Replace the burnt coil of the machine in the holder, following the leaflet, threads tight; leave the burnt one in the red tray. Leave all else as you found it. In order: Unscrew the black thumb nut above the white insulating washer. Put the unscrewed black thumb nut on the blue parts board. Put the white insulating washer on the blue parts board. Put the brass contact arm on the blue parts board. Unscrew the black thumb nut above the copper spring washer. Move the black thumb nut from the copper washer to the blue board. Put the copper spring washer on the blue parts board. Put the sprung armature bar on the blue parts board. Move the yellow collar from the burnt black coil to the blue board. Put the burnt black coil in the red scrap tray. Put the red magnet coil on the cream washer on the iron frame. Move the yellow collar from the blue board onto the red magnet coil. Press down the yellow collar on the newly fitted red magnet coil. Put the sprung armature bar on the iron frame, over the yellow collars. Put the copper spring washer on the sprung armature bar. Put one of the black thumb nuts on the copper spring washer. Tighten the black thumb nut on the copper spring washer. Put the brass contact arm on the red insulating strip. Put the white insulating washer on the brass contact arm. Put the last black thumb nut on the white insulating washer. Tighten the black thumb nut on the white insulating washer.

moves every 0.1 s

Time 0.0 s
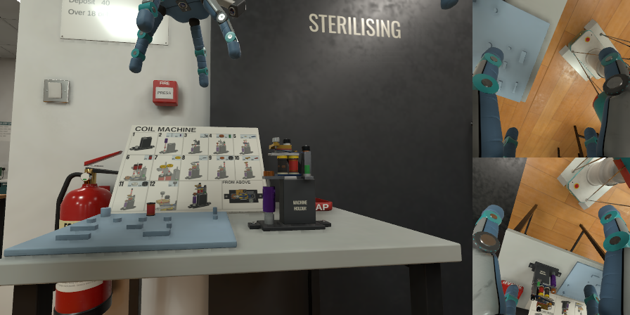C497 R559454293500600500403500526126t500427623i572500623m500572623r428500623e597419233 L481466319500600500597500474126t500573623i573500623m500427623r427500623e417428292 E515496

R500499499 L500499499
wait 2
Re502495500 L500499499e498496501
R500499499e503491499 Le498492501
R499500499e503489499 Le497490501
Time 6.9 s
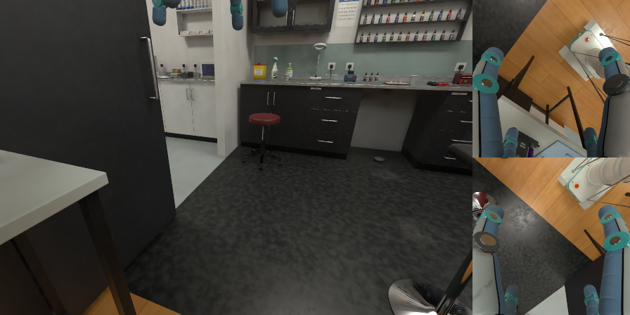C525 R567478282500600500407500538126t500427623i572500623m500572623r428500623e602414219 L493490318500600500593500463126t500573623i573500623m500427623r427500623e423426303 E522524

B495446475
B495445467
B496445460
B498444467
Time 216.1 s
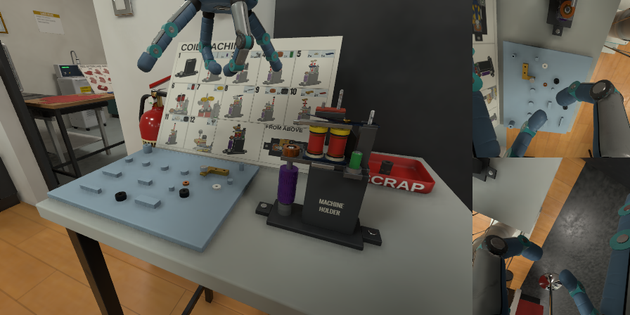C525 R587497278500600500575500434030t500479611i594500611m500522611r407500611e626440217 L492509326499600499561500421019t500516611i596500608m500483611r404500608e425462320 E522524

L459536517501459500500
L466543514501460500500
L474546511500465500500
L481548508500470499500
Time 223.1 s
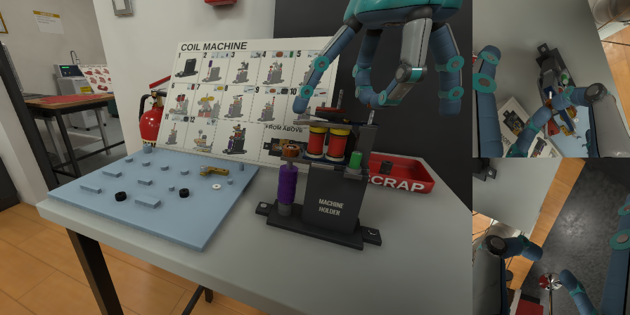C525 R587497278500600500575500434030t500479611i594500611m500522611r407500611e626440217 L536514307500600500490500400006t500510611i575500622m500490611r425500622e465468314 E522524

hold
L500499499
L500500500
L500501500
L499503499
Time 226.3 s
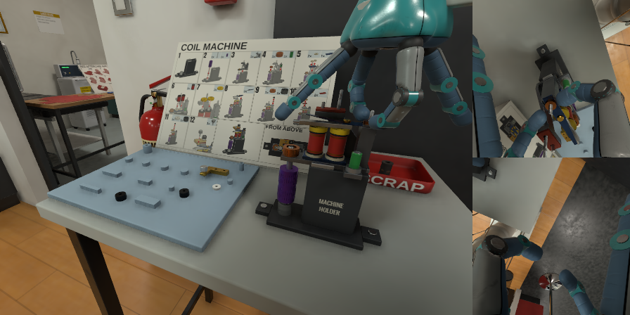C525 R587497278500600500575500434030t500479611i594500611m500522611r407500611e626440217 L536519307500600500490500400020t500517611i593500612m500483611r405500610e465471314 E522524

L499492500r499500499
L499484499i502500498r499500499
L500482499
L500485499i501500499
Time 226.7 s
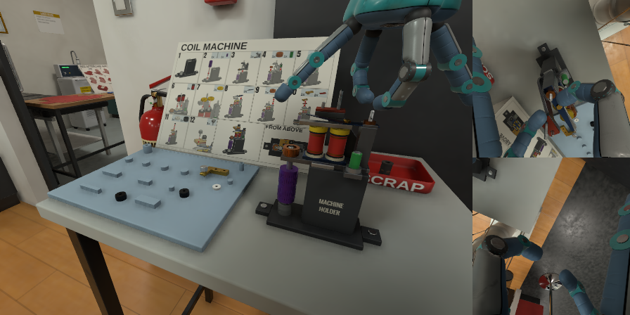C525 R587497278500600500575500434030t500479611i594500611m500522611r407500611e626440217 L536514307500600500490500400020t500517611i594500610m500483611r404500609e465468314 E522524

L500490499i503500498
hold
Li502500498
hold
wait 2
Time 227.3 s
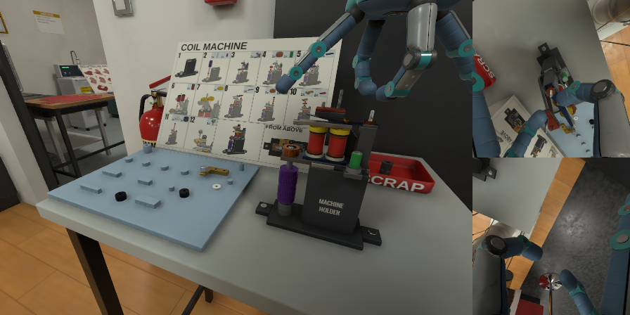C525 R587497278500600500575500434030t500479611i594500611m500522611r407500611e626440217 L536512307500600500490500400020t500517611i596500608m500483611r404500608e465467314 E522524

L499499499
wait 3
Lt500504504i498500502m500496504r502500502
Lt500517512i492500507m500482512r508500507
Lt500536514i483500511m500462514r516500511
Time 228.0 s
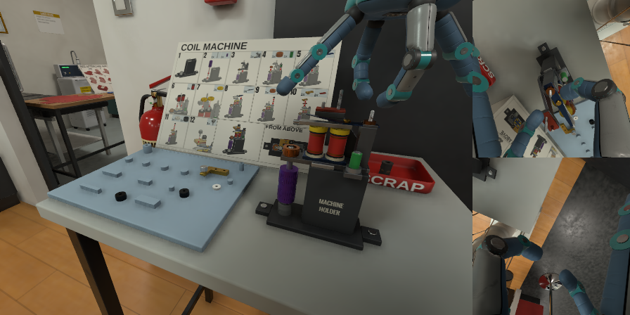C525 R587497278500600500575500434030t500479611i594500611m500522611r407500611e626440217 L536512307500600500490500400039t500527619i593500612m500474619r408500612e465467314 E522524

Lt500546509i479500513m500453509r520500513
Lt500537501i483500509m500460501r517500509
Lt500523497
hold
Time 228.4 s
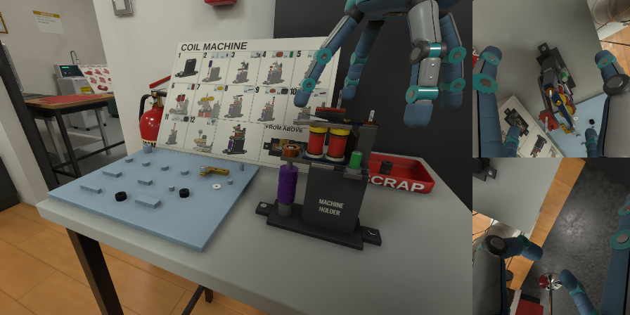C525 R587497278500600500575500434030t500479611i594500611m500522611r407500611e626440217 L536512307500600500490500400126t500571624i574500623m500429624r426500623e465467314 E522524

hold
L491490502500491500500t500499499i497500500m500501499r502500500
L482482505500481500500t500487500i489500500m500510500r510500500
L475484507500473500500i488500500m500512500r512500500
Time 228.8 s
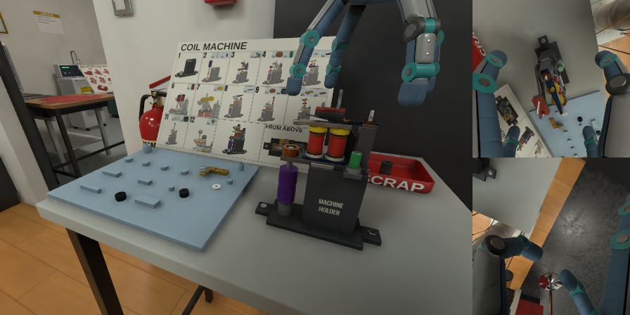C525 R587497278500600500575500434030t500479611i594500611m500522611r407500611e626440217 L531508309500600500509500400117t500565624i566500623m500434624r433500624e462465315 E522524

L470491508500467500500t500489500i488500500m500511500r511500500
L468497509500462501500t500494500i489500500m500511500r511500500
L468500509500459501500t500495500i488500500m500511500r511500500
L468503509500457501500t500496500i488500500m500511500r511500500
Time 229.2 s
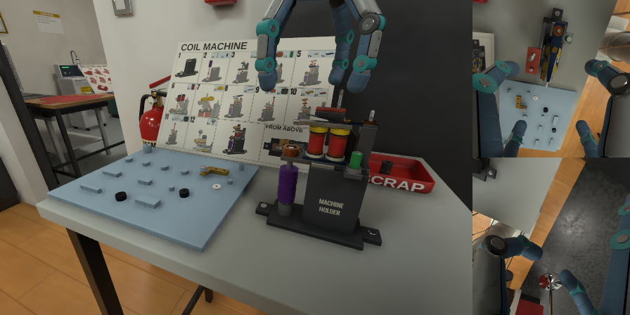C525 R587497278500600500575500434030t500479611i594500611m500522611r407500611e626440217 L519507312500600500556500417097t500556624i554500623m500446624r445500623e448463319 E522524

L469504509500455500500t500495500i488500500m500511500r511500500
L469506509500455500500t500494500i488500500m500511500r511500500
L469507509499456501500t500492500i488500500m500512500r511500500
L470509508499458501500t500491500i488500500m500512500r512500500
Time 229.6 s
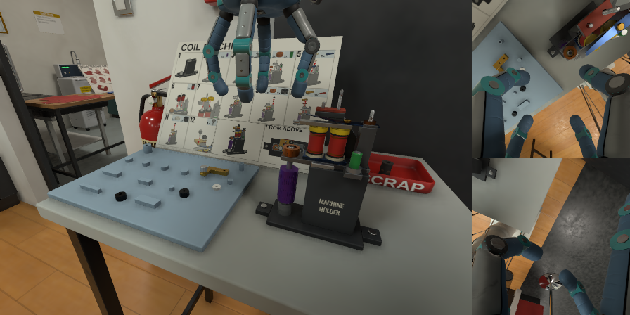C525 R587497278500600500575500434030t500479611i594500611m500522611r407500611e626440217 L504511317500600500598500478074t500548624i538500623m500460624r459500624e434464320 E522524

L471511508500461500500t500491500i488500500m500512500r512500500
L471513508500465500500t500490500i488500500m500513500r513500500
L472515508500470501500t500488500i487500500m500513500r513500500
L474517507500479501500t500487500i489500500m500512500r513500500
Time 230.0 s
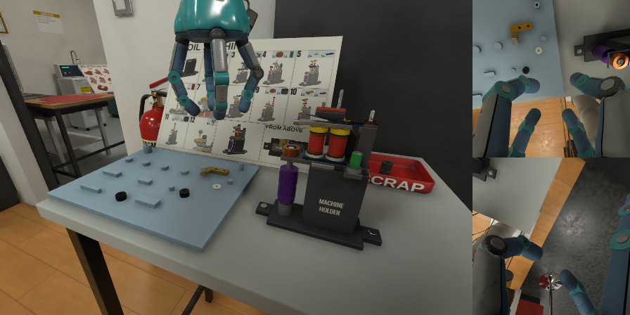C525 R587497278500600500575500434030t500479611i594500611m500522611r407500611e626440217 L491517321500600500596500527047t500535624i525500624m500474624r474500624e421466320 E522524

L476519506500488500500t500487499i494500499m500507499r506500499
L477522506t500487499i496500499m500505499r505500499
L479524506500499500500t500497499i494500498m500506498r506500498
L483525505t500496498i489500496m500511496r512500496
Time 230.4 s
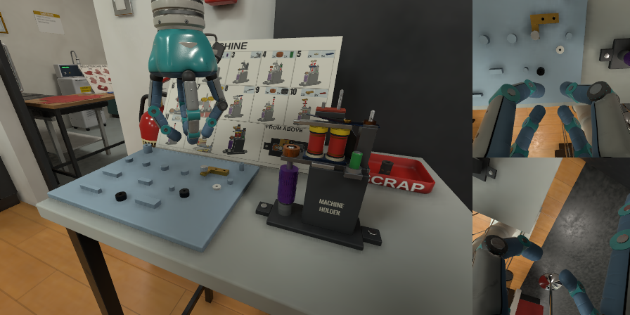C525 R587497278500600500575500434030t500479611i594500611m500522611r407500611e626440217 L482528324500600500594500534028t500523623i518500622m500482622r481500622e411470318 E522524

L486527503t500498500i501500500m500499500r499500500
L489529502t500495499i498500499m500503499r503500499
L493529501t500500501i505500502m500495502r495500502e496512499
L496526501t500501500i499500500m500501500r501500500
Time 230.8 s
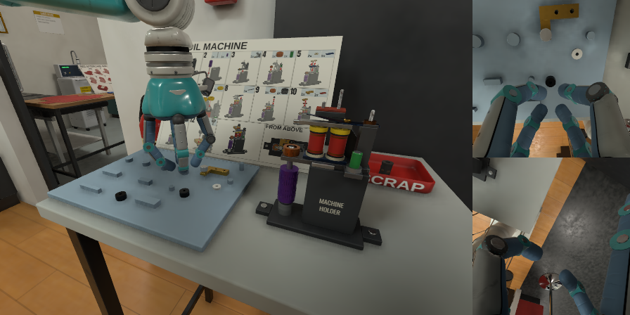C525 R587497278501600500575500434030t500479611i594500611m500522611r407500611e626440217 L478540325500600500594500534022t500520622i516500621m500484622r484500622e408476317 E522524

L499520500t500496498i493500497m500506497r507500497
L500511499t500499500i500500501m500500501r501500500
Lt500496499i496500498m500505498r505500498
Lt500494498i492500496m500508496r508500496
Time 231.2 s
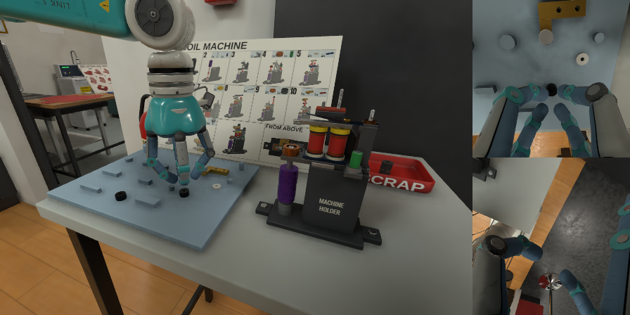C525 R587497278500600500575500434030t500479611i594500611m500522611r407500611e626440217 L478545325500600500594500534017t500518621i513500621m500487621r487500621e408479317 E522524

Lt500501502i505500502m500495502r494500502
Lm500492503
hold
hold
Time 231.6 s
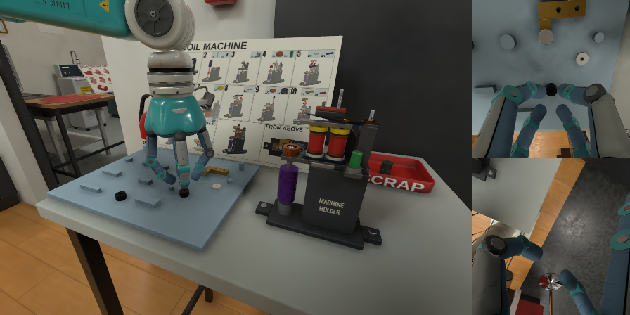C525 R587497278500600500575500434030t500479611i594500611m500522611r407500611e626440217 L478545325500600500594500534023t500519623i517500623m500483623r482500622e408479317 E522524

L499499499500502500500
L499500499500505500500i501500500
L500500498500508500500
L500500498500509500500
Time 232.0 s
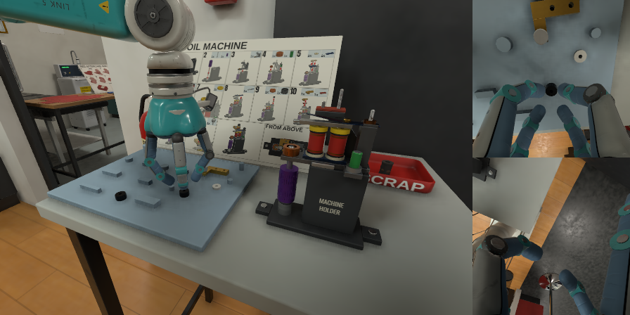C525 R587497278500600500575500434030t500479611i594500611m500522611r407500611e626440217 L478546324500600500597500525025t500520624i519500623m500481623r481500623e408479317 E522524

L500501499500507500500
L499503499
L499504499
L500504499
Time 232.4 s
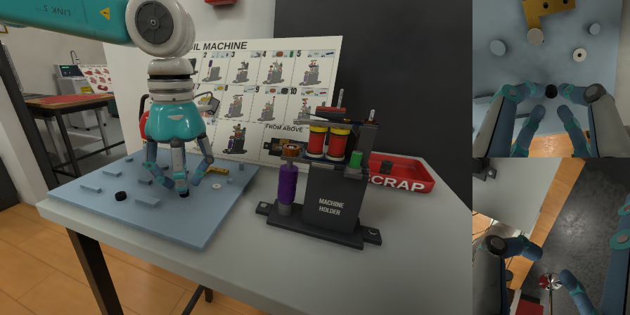C525 R587497278500600500575500434030t500479611i594500611m500522611r407500611e626440217 L477548324500600500598500521025t500520624i519500623m500481623r481500623e408480317 E522524

L500504499
L500504499
L500504500
L500504500
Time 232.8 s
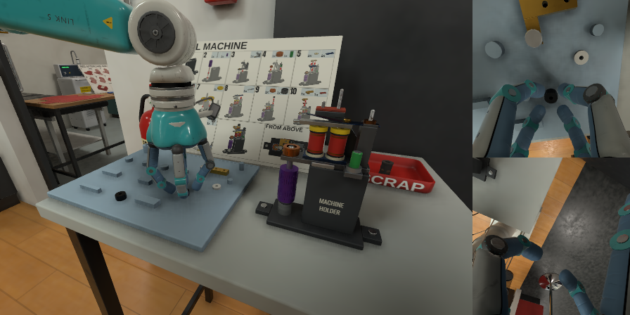C525 R587497278500600500575500434030t500479611i594500611m500522611r407500611e626440217 L478550324500600500598500521025t500520624i519500623m500481623r481500623e408481317 E522524

L499504499
L499504499
L500504499
L500504499
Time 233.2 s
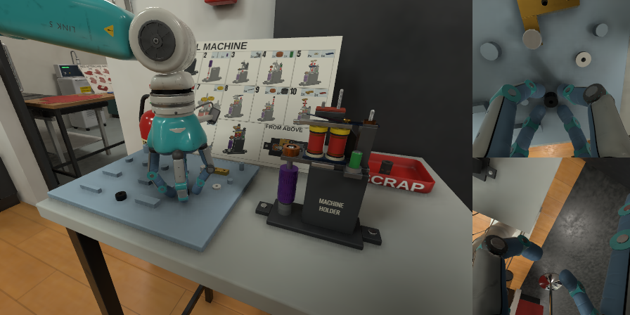C525 R587497278500600500575500434030t500479611i594500611m500522611r407500611e626440217 L478552325500600500598500521024t500519623i519500623m500481623r481500623e408482317 E522524

L499498499
hold
hold
hold
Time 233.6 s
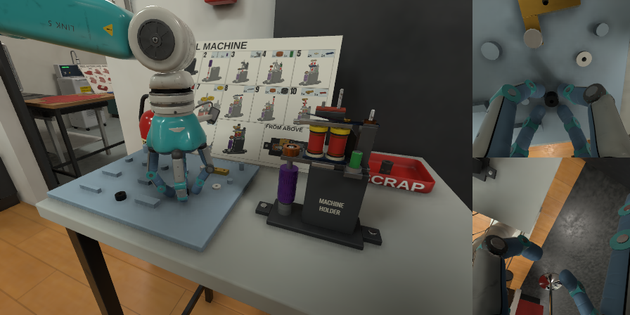C525 R587497278500600500575500434030t500479611i594500611m500522611r407500611e626440217 L477551324500600500598500521025t500519623i519500623m500481623r481500623e408482317 E522524

hold
hold
Lt500494499i496500500m500505500r504500500
hold
Lt500494500i495500500m500505500r504500500
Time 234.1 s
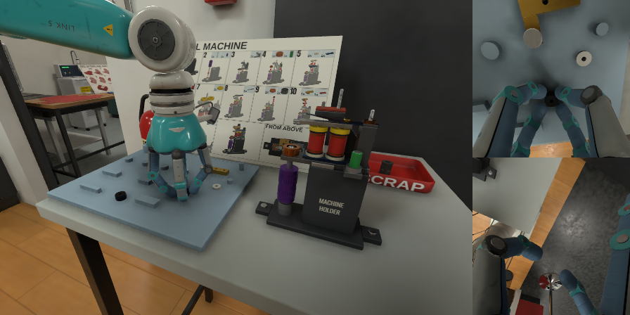C525 R587497278500600500575500434030t500479611i594500611m500522611r407500611e626440217 L477551324500600500598500521018t500515623i517500623m500484623r483500623e408482317 E522524

Lt500496500i495500500m500505500r505500500
Li496500500
Lt500498499i496500498m500505498r504500498
Lt500494497i492500495m500509495r508500496
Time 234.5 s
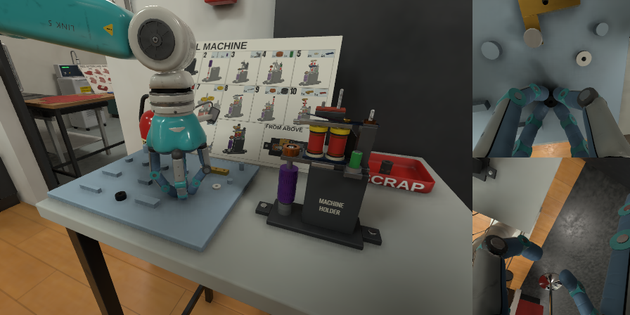C525 R587497278500600500575500434030t500479611i594500611m500522611r407500611e626440217 L477551324500600500598500521012t500512623i513500623m500487623r487500623e408482317 E522524

Lt500493495i489500493m500512493r510500494
Lt500493496i490500495r509500495
Li491500496m500510495
Lt500495498i493500497m500508496r506500497
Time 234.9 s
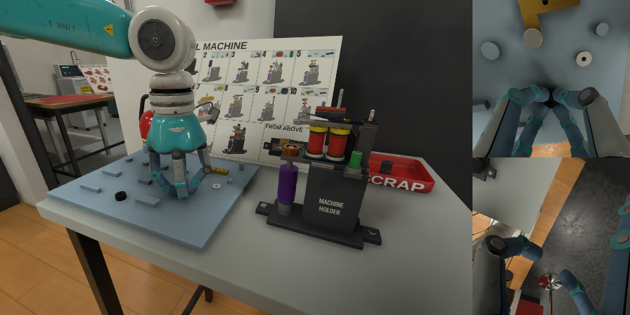C525 R587497278500600500575500434030t500479611i594500611m500522611r407500611e626440217 L477551324500600500598500521010t500512622i512500622m500488622r488500622e408482317 E522524

Li494500497m500507497r505500498
hold
L500495500m500507496
L500487500
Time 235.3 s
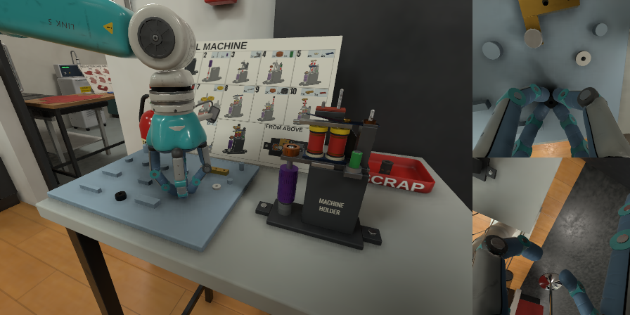C525 R587497278500600500575500434030t500479611i594500611m500522611r407500611e626440217 L477550324500600500598500521011t500512623i512500622m500488623r488500622e408482317 E522524

L501478499500496500500
L501470498500489500500
L504462498500480500500
L509455497500471500500
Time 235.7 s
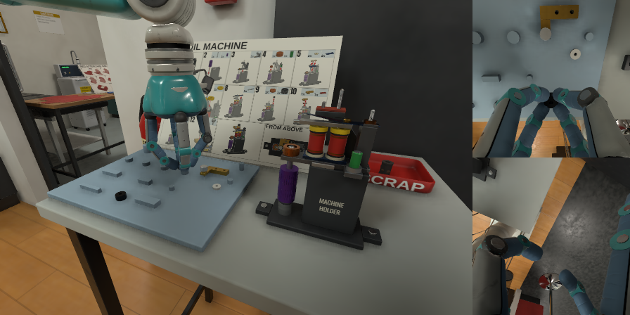C525 R587497278501600500575500434030t500479611i594500611m500522611r407500611e626440217 L479536324500600500591500542011t500512623i512500622m500488622r488500622e408476317 E522524

L516451495500463501500
L525451492500455501500t500494497i493501497m500508496r507501497
L532456489500451501500i492501496m500510496r508501496e530475505
L536463488499450501500t500493496i490501495m500511495r509501495
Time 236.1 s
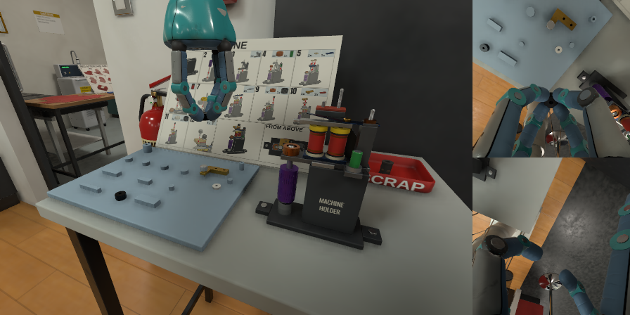C525 R587497278501600500575499434030t500479611i594500611m500522611r407500611e626440217 L491516321500600500544500590010t500512623i512500622m500488622r488500622e417466319 E522524

L539469487499449500500t500492496i490501495m500512494r509501495
L542475486500448500500i490501495r509501495
L546481485500449501500i490501495r509501496
L549486484500449501500
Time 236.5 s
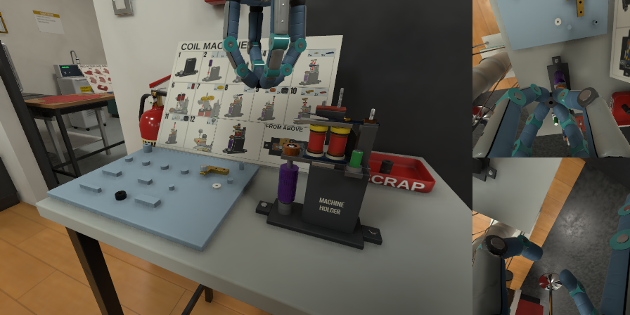C525 R587497279501600500575500434030t500479611i594500611m500522611r407500611e626440217 L507507316500600500478500598010t500511622i512500622m500488623r488500622e436458319 E522524

L551491484500452501500
L549496484500458500500
L543501485501466500500
L536504488501474500500t500494497i492501496m500510495r507501496
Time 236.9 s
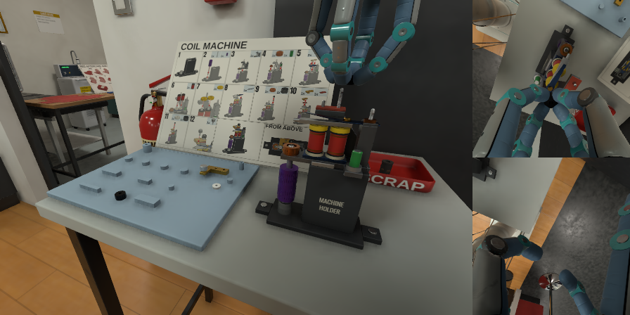C525 R587497278501600500575500434030t500479611i594500611m500522611r407500611e626440217 L531506309499600500421499562010t500511622i512500622m500488623r488500622e458454314 E522524

L525508491500483499500t500495497i493501497m500508496r506501497
L513512495500491499500i494501497r505501497
L504511498i494501497r505501497
L501504499i494501497r505501498
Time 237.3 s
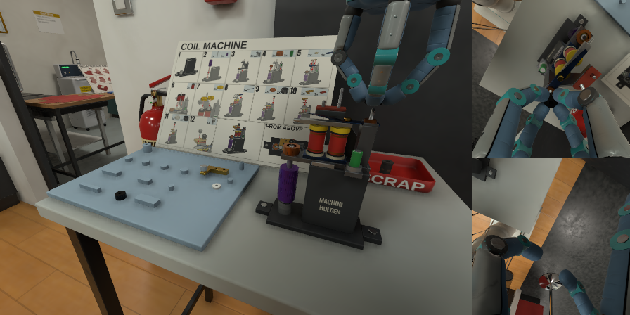C525 R587497278501600500575500434030t500479611i594500611m500522611r407500611e626440217 L536511307500600500414500552010t500512622i512500622m500488623r488500622e465456312 E522524

Li494501497r505501498
Li494501497r505501498
Li494501497r505501498
Li494501497r505501498
L500499499i494501497r506501498
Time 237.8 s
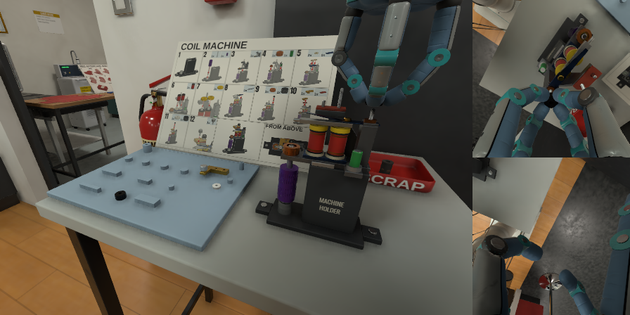C525 R587497278500600500575500434030t500479611i594500611m500522611r407500611e626440217 L536511307500600500415500552010t500512622i512500622m500488623r488500622e465457312 E522524

L500501499i494501497r506501497
L500503499i494501497r506501497
L500503499i494501497r505501497
L500503499i494501497r505501498
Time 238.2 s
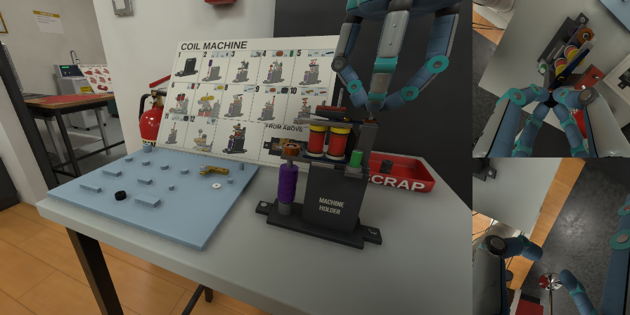C525 R587497278500600500575500434030t500479611i594500611m500522611r407500611e626440217 L537512307500600500415500552010t500512622i512500622m500488623r488500622e465457312 E522524

L500503499500499500500i494502497r505502498
L499503499i494502497r505502498
L499503499i494502497r506502497
L499503500i494502497r506502497
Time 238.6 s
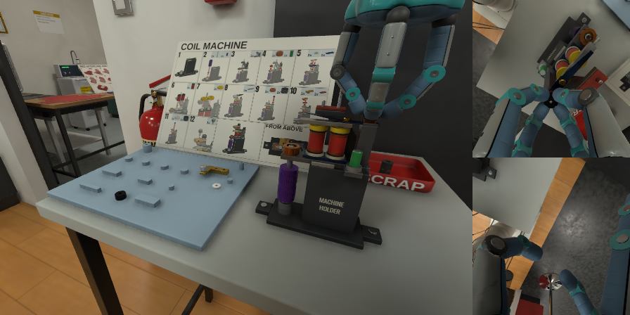C525 R587497278500600500575500434030t500479611i594500611m500522611r407500611e626440217 L537514307500600500414500551010t500512622i512500622m500488623r488500622e465458313 E522524

L500502500i493502497r505502498
L500499499t500494497i492502496m500509495r506502497
Lt500493496i491502495m500511494r507502496
Li491502495r507502496
Li491502495r507502496
Lt500493497i491502496r507502497
Li491502496r507502497
Lt500494497i492502496m500509495r506502497
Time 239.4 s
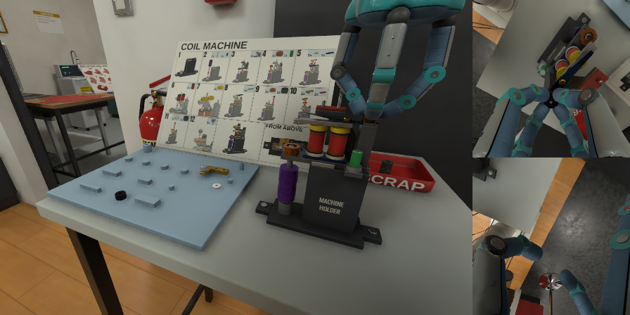C525 R587497278500600500575500434030t500479611i594500611m500522611r407500611e626440217 L537514307500600500414500551010t500512622i512500622m500488622r488500622e465458313 E522524

L499499500500515500500t500492496i491502495m500511494r508502496
L499499500500537500500t500491495i489502494m500513493r510502495
L500499499500550499500t500493497i492502496m500510495r507502497
L500499499500554499500t500493496i490502495m500512494r509502496
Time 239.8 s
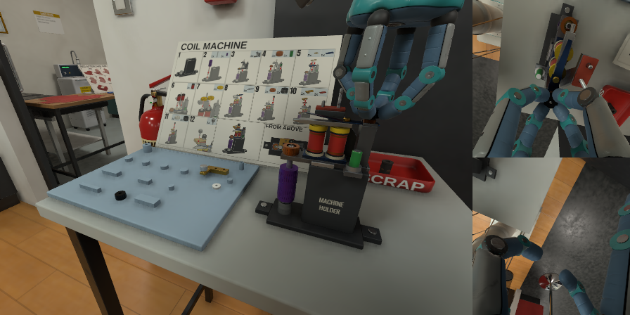C525 R587497278500600500575500434030t500479611i594500611m500522611r407500611e626440217 L537514307500600500438500578010t500511622i512500622m500488622r488500622e465460313 E522524

L500499499500554499500t500491495i489502494m500514492r510502495
L500499499501554500500i487502493m499515491r512502493
L500499499501554499500t500490495i487502493r511502494
L500499499500555499500i487502493r511502494
